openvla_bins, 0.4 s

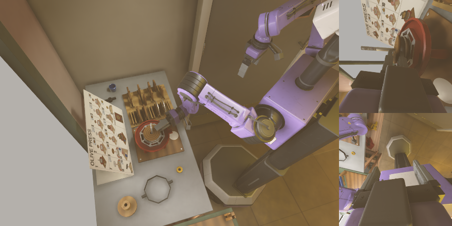R 338 -195 888, -2 52 86, 70 -60 38, 94. L -60 80 1075, -82 56 -11, 16 41 90, 17. Base. Camera 1085, 2 -52 -86

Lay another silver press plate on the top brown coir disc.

128 128 128 128 128 128 255 134 125 130 128 128 128 34 128 128 128
